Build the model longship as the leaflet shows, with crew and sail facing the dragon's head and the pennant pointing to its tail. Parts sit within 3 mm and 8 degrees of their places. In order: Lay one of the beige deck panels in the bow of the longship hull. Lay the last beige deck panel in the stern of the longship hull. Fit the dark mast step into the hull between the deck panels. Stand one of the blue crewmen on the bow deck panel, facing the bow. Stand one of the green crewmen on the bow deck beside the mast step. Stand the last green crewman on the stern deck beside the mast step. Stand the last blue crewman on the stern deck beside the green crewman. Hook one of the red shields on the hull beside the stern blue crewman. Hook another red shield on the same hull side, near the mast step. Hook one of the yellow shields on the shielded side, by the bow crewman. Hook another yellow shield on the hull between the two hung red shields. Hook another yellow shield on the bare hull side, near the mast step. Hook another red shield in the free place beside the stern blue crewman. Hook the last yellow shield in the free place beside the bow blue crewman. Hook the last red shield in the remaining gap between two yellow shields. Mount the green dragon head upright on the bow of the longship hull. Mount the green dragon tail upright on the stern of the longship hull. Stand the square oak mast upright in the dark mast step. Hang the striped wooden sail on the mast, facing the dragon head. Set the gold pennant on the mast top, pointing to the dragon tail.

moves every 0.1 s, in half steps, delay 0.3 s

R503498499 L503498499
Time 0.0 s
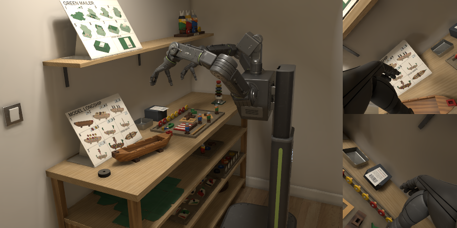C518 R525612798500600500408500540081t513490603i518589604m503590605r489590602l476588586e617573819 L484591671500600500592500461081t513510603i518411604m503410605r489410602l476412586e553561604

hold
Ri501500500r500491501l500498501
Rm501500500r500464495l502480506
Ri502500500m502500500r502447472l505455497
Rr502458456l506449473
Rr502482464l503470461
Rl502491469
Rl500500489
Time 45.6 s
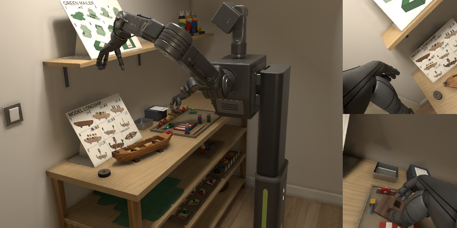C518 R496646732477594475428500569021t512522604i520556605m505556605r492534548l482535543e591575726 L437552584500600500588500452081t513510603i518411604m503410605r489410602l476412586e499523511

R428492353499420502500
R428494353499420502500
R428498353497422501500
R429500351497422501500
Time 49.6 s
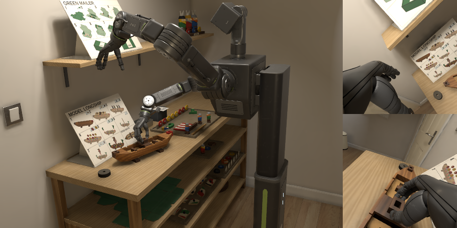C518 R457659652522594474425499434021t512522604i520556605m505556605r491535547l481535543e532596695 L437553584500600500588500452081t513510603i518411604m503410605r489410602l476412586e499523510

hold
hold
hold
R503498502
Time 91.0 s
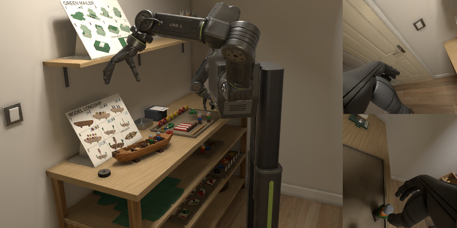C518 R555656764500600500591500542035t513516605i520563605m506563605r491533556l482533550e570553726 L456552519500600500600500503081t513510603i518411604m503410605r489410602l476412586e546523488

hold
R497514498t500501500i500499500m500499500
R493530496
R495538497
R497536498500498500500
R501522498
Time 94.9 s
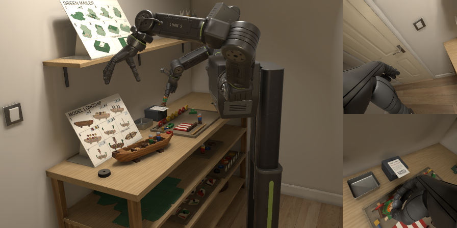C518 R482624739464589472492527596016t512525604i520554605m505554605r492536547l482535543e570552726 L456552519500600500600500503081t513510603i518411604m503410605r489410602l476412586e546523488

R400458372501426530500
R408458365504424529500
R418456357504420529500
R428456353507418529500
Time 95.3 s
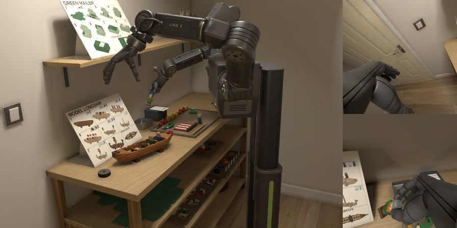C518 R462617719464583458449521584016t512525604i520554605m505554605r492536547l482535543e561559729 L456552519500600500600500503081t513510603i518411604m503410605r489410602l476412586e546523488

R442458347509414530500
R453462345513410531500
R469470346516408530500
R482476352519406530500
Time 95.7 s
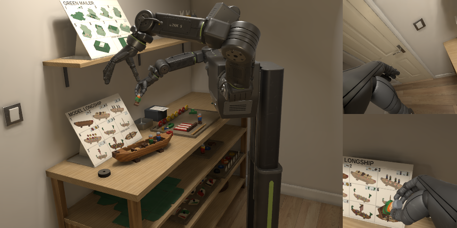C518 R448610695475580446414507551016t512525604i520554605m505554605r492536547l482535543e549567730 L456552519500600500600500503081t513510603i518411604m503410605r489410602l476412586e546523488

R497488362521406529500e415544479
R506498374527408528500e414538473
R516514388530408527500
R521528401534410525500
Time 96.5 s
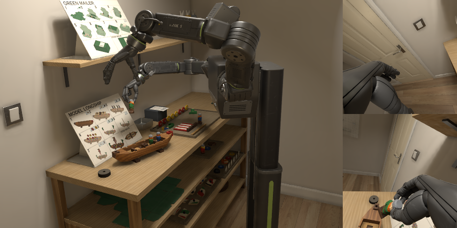C518 R445609651504592461419480445016t512525604i520554605m505554605r492536547l482535543e522582722 L456552519500600500600500503081t513510603i518411604m503410605r489410602l476412586e546523488

R513632485539442517500
R509632494528460512500
R506620499516478508500e489534481
R503602502
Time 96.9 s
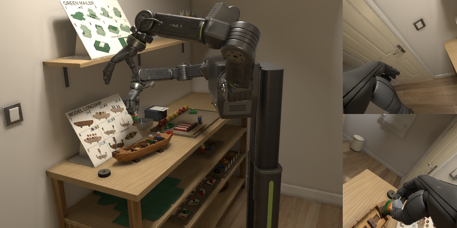C518 R449626644504599490457492410016t512525604i520554605m505554605r492536547l482535543e513589716 L456552519500600500600500503081t513510603i518411604m503410605r489410602l476412586e546523488

R503578502503496502500
R503558499
R503532499
hold
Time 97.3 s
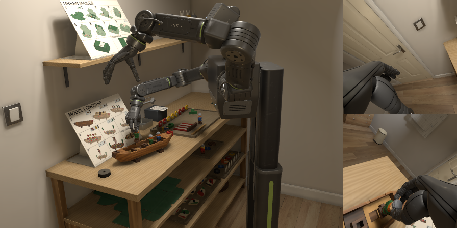C518 R449647644500600500470500405016t512525604i520554605m505554605r492536547l482535543e512595713 L456552519500600500600500503081t513510603i518411604m503410605r489410602l476412586e546523488

R502502501
hold
hold
R503500507492500502500
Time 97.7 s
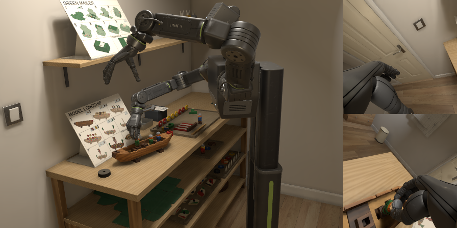C518 R449653644500600500470500404016t512525604i520554605m505554605r492536547l482535543e511597712 L456552519500600500600500503081t513510603i518411604m503410605r489410602l476412586e546523488

R504502512483500500500
R506506516476500500500
R506506516474500502500
R507508512
R503504507492500502500
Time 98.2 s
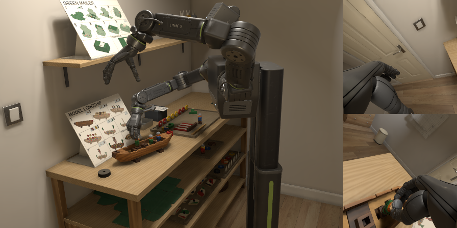C518 R449653645500600494470494405016t512525604i520554605m505554605r492536547l482535543e514598713 L456553519500600500600500503081t513510603i518411604m503410605r489410602l476412586e546523488

R503504502
hold
R503500502
R502498504
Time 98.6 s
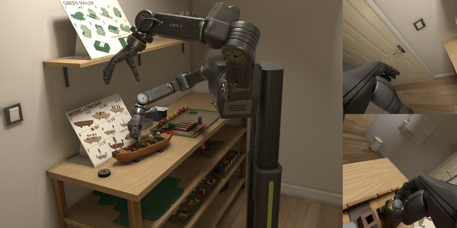C518 R450654647499599485471485406016t512525604i520554605m505554605r492536547l482535543e516599714 L456552519500600500600500503081t513510603i518411604m503410605r489410602l476412586e546523488

R502500504503500499500
R501502498507500500500
R502502494510500500500
R501502491512498501500
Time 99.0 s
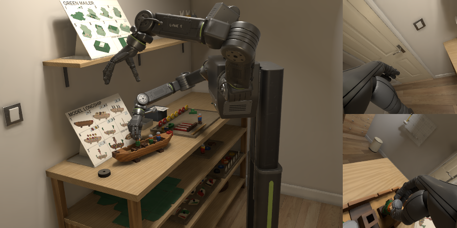C518 R450654647499599485471485406016t512525604i520554605m505554605r492536547l482535543e516599714 L456552519500600500600500503081t513510603i518411604m503410605r489410602l476412586e546523488

R502504489513498499500
R501504488516498498500i499495499m501495498
R502504487517500500500
R502504487517500500500
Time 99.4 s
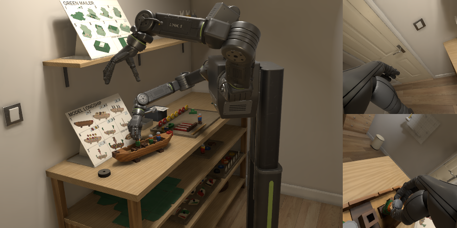C518 R450655646499600490471490405016t512525604i520554605m505554605r492536547l482535543e515599713 L456552519500600500600500503081t513510603i518411604m503410605r489410602l476412586e546523488

hold
hold
R503500499
hold
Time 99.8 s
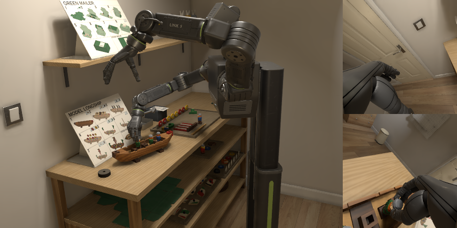C518 R450656644500600500471500404015t512525604i520553605m506554605r492536547l482535543e512598712 L456552519500600500600500503081t513510603i518411604m503410605r489410602l476412586e546523488

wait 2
R502496501
R502490501
R502486501
R503486499
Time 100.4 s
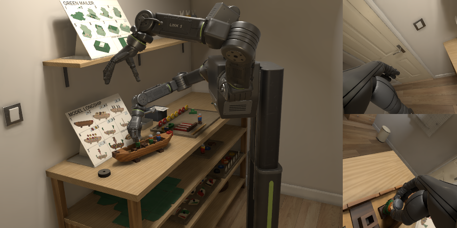C518 R450656644500600501471501404015t512525604i519553605m506553604r492536547l482535543e512598711 L456552519500600500600500503081t513510603i518411604m503410605r489410602l476412586e546523488

R503490499
hold
hold
hold
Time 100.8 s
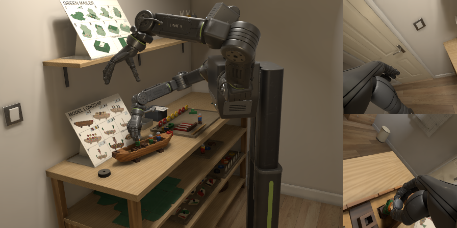C518 R450654644500600501471501404015t512525604i519553605m506553604r492536547l482535543e512597712 L456552519500600500600500503081t513510603i518411604m503410605r489410602l476412586e546523488

R507500500502500508500
R513502499500500517500
R517506500499498523500
R517506500499498523500
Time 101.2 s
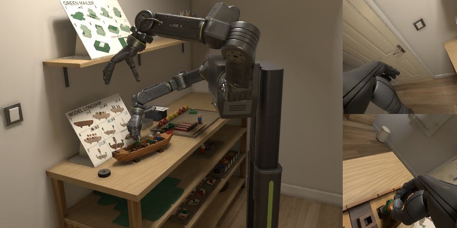C518 R450653644499600501471501404015t512525604i519553605m506553604r492536547l482535543e512597712 L456552519500600500600500503081t513510603i518411604m503410605r489410602l476412586e546523488

R513506502499498516500
R507504500499500509500
hold
R503500499
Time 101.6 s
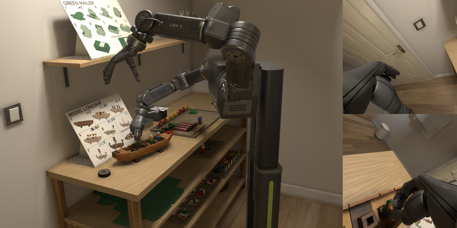C518 R452655644486599501472497404015t512525604i519553605m506553604r492536547l482535543e516597715 L456552519500600500600500503081t513510603i518411604m503410605r489410602l476412586e546523488

R504500501
R507500500
R504500501501500496500
R500502500500500493500
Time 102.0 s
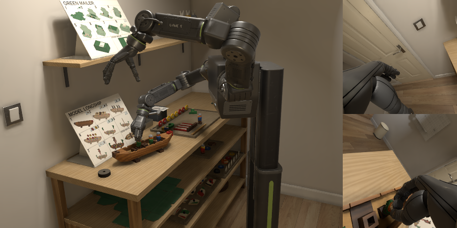C518 R452655644485599501472496404015t512525604i519553605m506553604r492536547l482535543e517597715 L455552519500600500600500503081t513510603i518411604m503410605r489410602l476412586e546523488

R496502499500500490500
R494502501500502490500
R493504500499502487500t502508499m499497499
R490504500500502486500
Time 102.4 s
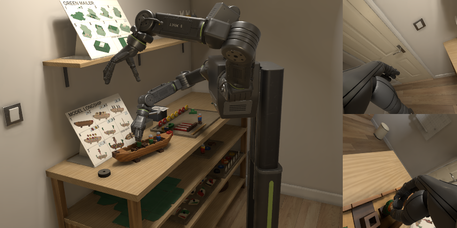C518 R452655644488599501472497404015t512525604i519553605m506553604r492536547l482535543e516597715 L456552519500600500600500503081t513510603i518411604m503410605r489410602l476412586e546523488

R490506500500500483500
R490506500500500483500
R494504501
hold
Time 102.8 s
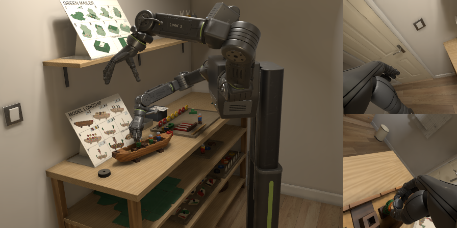C518 R451656644496600501471499404015t512525604i519553605m505553604r492536547l482535543e513598713 L456552519500600500600500503081t513510603i518411604m503410605r489410602l476412586e546523488

R502502501501500498500
hold
hold
R502498501
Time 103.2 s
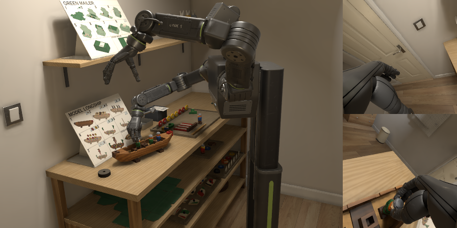C518 R450656644502600500471501404015t513526605i519553605m505553604r492536547l482535543e511599711 L456552519500600500600500503081t513510603i518411604m503410605r489410602l476412586e546523488

R502494501
R502490501
R502486501
hold
hold
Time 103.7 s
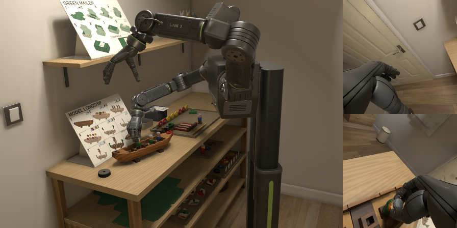C518 R450655644502600501471501404015t513525605i519553605m505553604r492536547l482535543e511599711 L455553519500600500600500503081t513510603i518411604m503410605r489410602l476412586e546523488

hold
hold
R502500494508496498500e484492492
R501500488518492498500t500507498i500496499
R501502484526490498500
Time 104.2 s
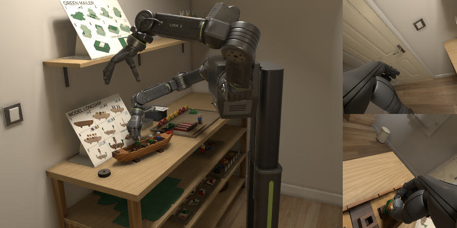C518 R450654644502600501471501404015t513525605i519553605m505553604r492536547l482535543e511598711 L456552519500600500600500503081t513510603i518411604m503410605r489410602l476412586e546523488

R501502484526490498500
R502502487518492498500
R502500494510496500500
R501502498
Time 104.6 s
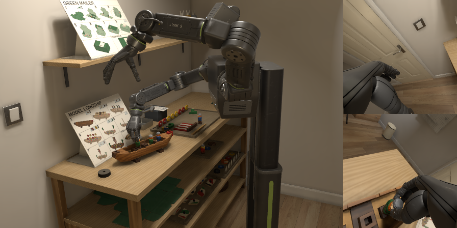C518 R450655642503599513476513404015t513525605i520553605m505553604r492536547l482535543e506597708 L456552519500600500600500503081t513510603i518411604m503410605r489410602l476412586e546523488

R503500499
R502500497
hold
R501502498497500501500
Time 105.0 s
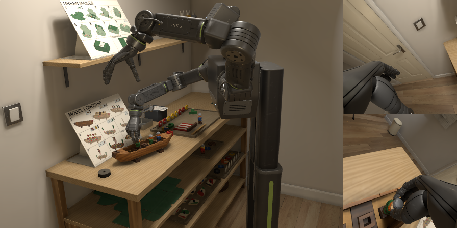C518 R449655642503598517478518404015t513525605i520553605m505553604r492536547l482535543e505597707 L456552519500600500600500503081t513510603i518411604m503410605r489410602l476412586e546523488

R502502504493500500500
R503502507490500500500
R503502509487500501500
R502504511486498500500
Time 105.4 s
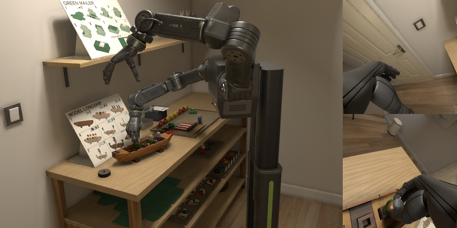C518 R449655641503599516478516404015t513525605i520553605m505553604r492536547l482535543e505597707 L456552519500600500600500503081t513510603i518411604m503410605r489410602l476412586e546523488

R502504511484498502500
R502506511483500500500t500508498m500498500
R504506512483500500500
hold
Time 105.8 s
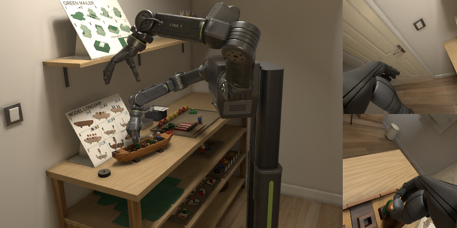C518 R450656643503600508478508403015t512525605i520553605m505553604r492536547l482535543e507598708 L456552519500600500600500503081t513510603i518411604m503410605r489410602l476412586e546523488

R501504506
hold
hold
hold
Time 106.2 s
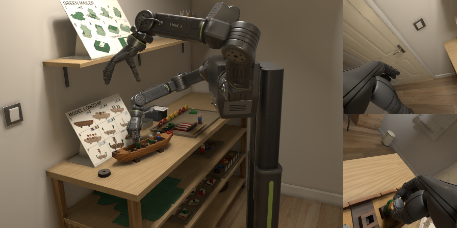C518 R450656644503600500478501402015t512526604i520553605m505553605r492536547l482535543e510599710 L456552519500600500600500503081t513510603i518411604m503410605r489410602l476412586e546523488

R503498499
R502492501
R502488501
R502486501t502507498
R503490499
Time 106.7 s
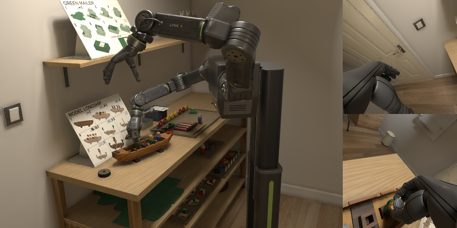C518 R450656644503600500478501402015t512526604i520553605m505553605r492536547l482535543e510599710 L456552519500600500600500503081t513510603i518411604m503410605r489410602l476412586e546523488

R503494499
hold
hold
hold
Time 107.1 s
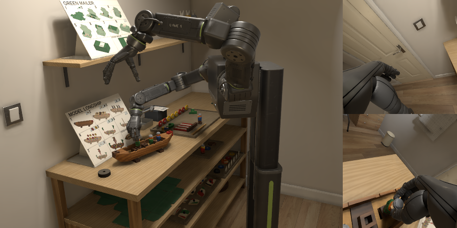C518 R450654644503600500478501402015t513526604i520553605m505553605r492536547l482535543e510598710 L456552519500600500600500503081t513510603i518411604m503410605r489410602l476412586e546523488

R503500507490502500500
R502502511483506500500
R502504518476508500500
R502504518476508500500
R503504514480506501500
R503504507
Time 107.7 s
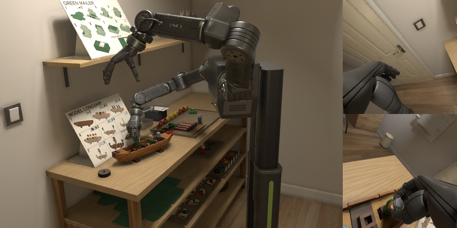C518 R450655645503600494477495403015t513526604i520553605m505553605r492536547l482535543e512599712 L456552519500600500600500503081t513510603i518411604m503410605r489410602l476412586e546523488

R503502502497500501500
hold
R502500501
R502500504
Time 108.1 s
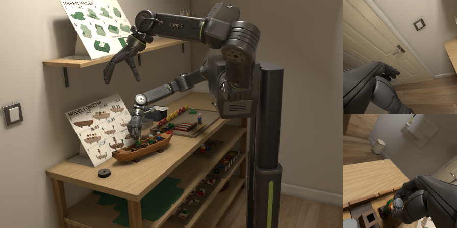C518 R450655647502599484474485405015t513526604i520553605m505553605r492536547l482535543e515600713 L456552519500600500600500503081t513510603i518411604m503410605r489410602l476412586e546523488

R502500501503500499500
R503502499507500500500
R502502494510500500500
R503502492512500501500
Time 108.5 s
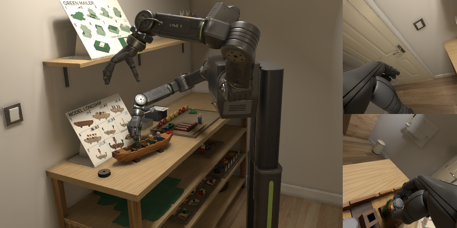C518 R450656647502599484474485405015t513526604i520553605m505553605r492536547l482535543e515600713 L456552519500600500600500503081t513510603i518411604m503410605r489410602l476412586e546523488

R502504489514500500500
R502504489516500498500
R502504489517498500500
R502504489517498500500i499495498
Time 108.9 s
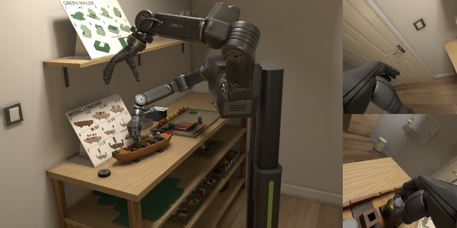C518 R450656646502599490474491404015t513526604i520553605m505554605r492536547l482535543e513599712 L456552519500600500600500503081t513510603i518411604m503410605r489410602l476412586e546523488

R500504493
hold
hold
R503498499
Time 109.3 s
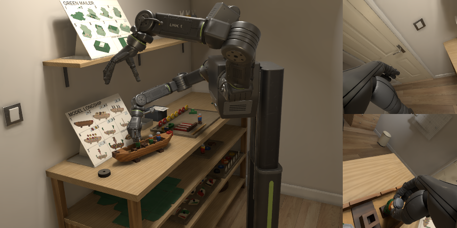C518 R450657644503600500475500403015t513526604i520553605m505554605r492536547l482535543e511599710 L456552519500600500600500503081t513510603i518411604m503410605r489410602l476412586e546523488

hold
hold
hold
R502504501t500503499i499497499m500498499
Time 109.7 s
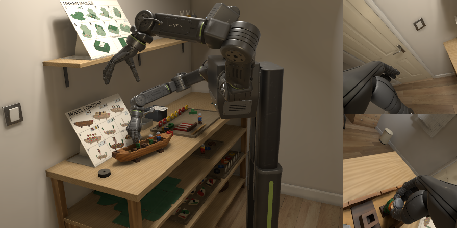C518 R450657644503600501475502403015t513526604i520553605m505553605r492536547l482535543e510599710 L456552519500600500600500503081t513510603i518411604m503410605r489410602l476412586e546523488

R502510501t501500500i500499500m500499500
Rt500499500i500501500m500501500
R503504499t500499500i500502500m500502500
Rt500498500i500503500m500503500
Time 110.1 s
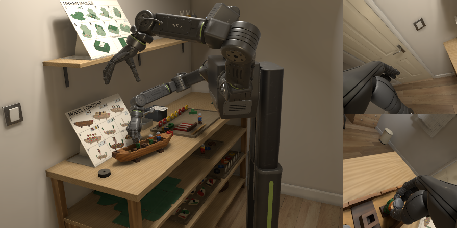C518 R450658644503600501475502403016t513525604i520553605m505553605r492536547l482535543e510599710 L456552519500600500600500503081t513510603i518411604m503410605r489410602l476412586e546523488

R503496499t500498500i500503500m500503500
R503482499t500493500i500507500m500507500r500500502l500500502
R502464501500502500500r500499503l500499503e497480508
R506436506501506496500t500495500r500498504l501498505
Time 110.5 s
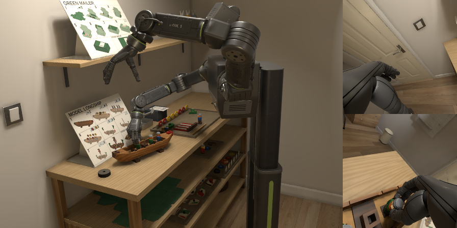C518 R450658644503600501475502403021t513523604i520556605m505556605r492536547l482535543e510600710 L456552519500600500600500503081t513510603i518411604m503410605r489410602l476412586e546523488

R512416515500512490500r500499505
R530418535499532473500l500500503
R548436557499552458500r500500503l500500501
R563464571501568445500l500500502
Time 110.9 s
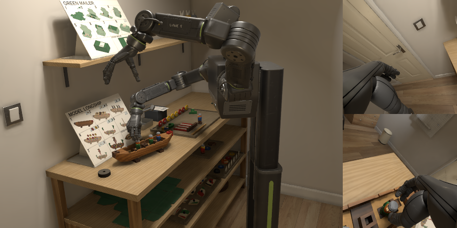C518 R450649645505600501472502404033t513517604i520562605m505562605r492534552l482533547e511595712 L455552519500600500600500503081t513510603i518411604m503410605r489410602l476412586e546523488

R570484579502574441500
R573500578502576441500r500500501
R573506578503578442500
R574510577508578442500
